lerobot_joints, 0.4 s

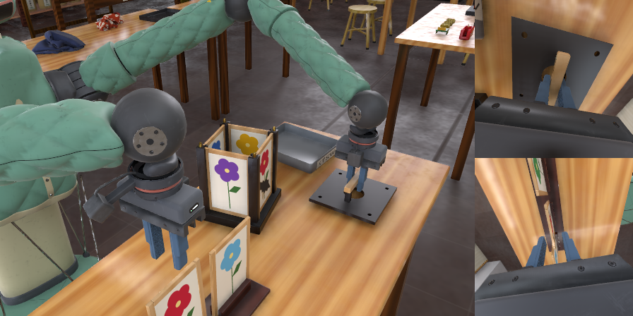R joints 114 21 -100 80 -69 92 -47, 860 -1 228, 0 0 -100, -97 -24 0, 32. L joints -46 130 25 84 122 -68 112, 831 581 43, -1 -1 -100, 98 19 -1, 16. Torso joints 456. Camera 1254 -232 657, -62 59 -52, 70 71 -2
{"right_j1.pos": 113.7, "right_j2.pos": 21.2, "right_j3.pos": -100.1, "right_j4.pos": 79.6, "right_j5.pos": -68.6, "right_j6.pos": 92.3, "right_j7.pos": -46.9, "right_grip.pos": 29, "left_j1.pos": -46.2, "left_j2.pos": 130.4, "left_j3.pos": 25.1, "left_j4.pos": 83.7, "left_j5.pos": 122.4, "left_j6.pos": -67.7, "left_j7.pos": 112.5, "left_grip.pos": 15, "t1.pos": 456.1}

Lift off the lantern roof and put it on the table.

{"right_j1.pos": 113.3, "right_j2.pos": 20.9, "right_j3.pos": -100.6, "right_j4.pos": 78.5, "right_j5.pos": -68.7, "right_j6.pos": 92.1, "right_j7.pos": -44.5, "right_grip.pos": 29, "left_j1.pos": -46.8, "left_j2.pos": 130.3, "left_j3.pos": 25.0, "left_j4.pos": 83.8, "left_j5.pos": 122.2, "left_j6.pos": -66.9, "left_j7.pos": 112.6, "left_grip.pos": 0, "t1.pos": 456.1}
